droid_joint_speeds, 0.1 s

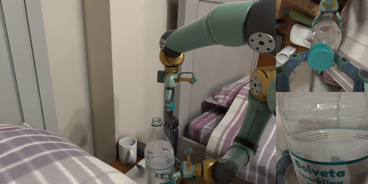R joints 9 21 -43 123 113 66 -17, 413 -111 187, 96 -26 -8, -26 -97 -1, 77, tips 0 -34 98, 0 54 91. L joints 148 -10 -117 77 -38 74 137, 392 -130 375, 0 0 -100, 37 93 0, 24, tips 0 16 96, 0 -19 96. Torso joints 130. Camera 504 416 605, -4 -95 -32, -100 4 0

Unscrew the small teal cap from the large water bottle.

[0.00, 0.00, 0.00, 0.00, 0.00, 0.00, 0.00, 0.25, 0.000, 0.000, 0.000, 0.000, 0.000, 0.000, 0.00, 0.00, 0.00, 0.00, 0.00, 0.00, 0.00, 0.88, 0.000, 0.000, 0.000, 0.000, 0.000, 0.000, 0.000]
